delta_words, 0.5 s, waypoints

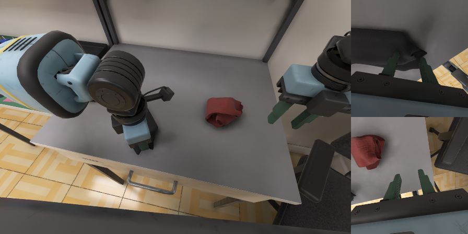R 245 269 180, 0 100 0, 96 0 -27, 40. L -93 362 184, -2 100 4, 33 4 -94, 47. Base. Head 5 55. Camera 501, 0 82 57, 100 0 0

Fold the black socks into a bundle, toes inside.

R right 0 L down 4 tipaway 0 E499500
